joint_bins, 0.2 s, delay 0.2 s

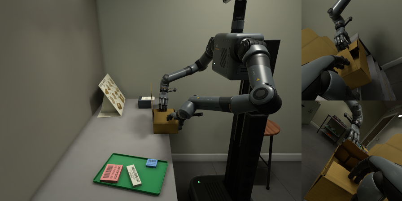R joints 0 54 -24 102 106 -54 -81, 429 -206 897, 9 33 -94, 17 93 34, 52, tips 17 12 124, 27 81 125, 6 81 125, -16 81 121. L joints 10 61 -51 121 73 -33 -39, 388 98 907, 5 -20 -98, -23 95 -21, 78, tips 18 -31 123, 31 -122 114, 6 -130 119, -19 -120 115. Torso joints 815. Base. Camera 594 1113 1462, -4 -94 -35, -100 5 -2

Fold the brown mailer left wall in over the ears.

128 128 128 128 128 128 128 132 128 128 128 128 128 128 128 128 128 128 128 128 126 112 142 109 183 119 69 154 128 126 128 128 130 128 128 134 128 128 135 128 128 128 128 128
